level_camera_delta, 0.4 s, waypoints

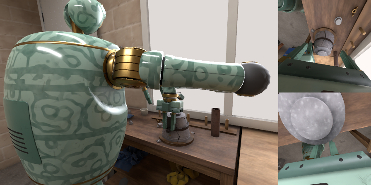R 115 283 596, -10 99 -13, 79 0 -62, 26. L 87 185 733, 28 91 -31, 74 0 67, 110. Base. Camera 371, -1 19 98, 100 7 0

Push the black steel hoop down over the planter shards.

R513487482509511506500 L522515478500500500500 B500500500
